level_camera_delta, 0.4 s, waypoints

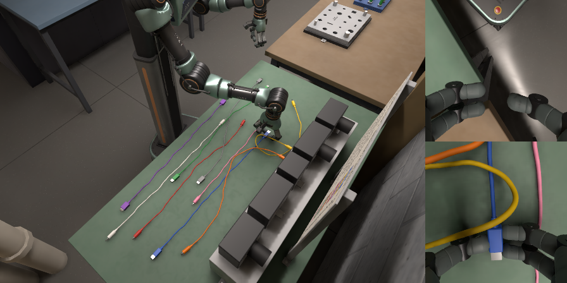R 216 954 694, -2 100 6, -74 -6 67, 10, tips 0 -14 129, 12 12 130, -12 12 130. L 211 865 1220, 0 100 0, -35 0 94, 23, tips 0 21 129, 12 -19 130, -12 -19 130. Base. Camera 954, -1 82 57, 100 2 0

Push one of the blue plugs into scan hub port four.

R540497544500493500490t500509495i500492497m500492496 L500500500500500500501t500500500i500499500m500499500 B500500500
